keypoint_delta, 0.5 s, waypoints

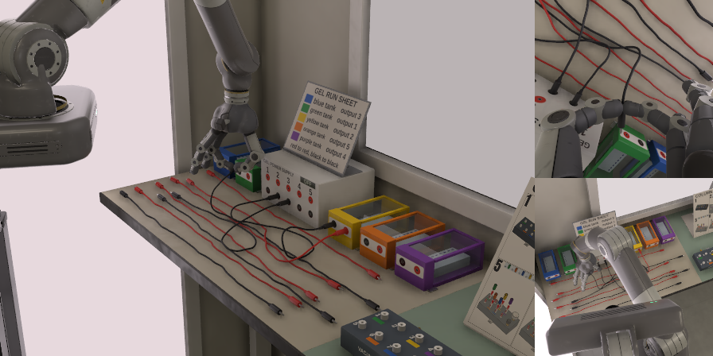R -94 712 1877, -6 100 -7, -91 -3 41, 0, tips 0 -14 157, 30 95 176, 0 8 159, -30 95 176. Base. Camera 1590, -1 36 93, 100 1 0

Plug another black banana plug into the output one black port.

R540567493480498493493498509t500504498i500500500m500492495r500500500 B500500500
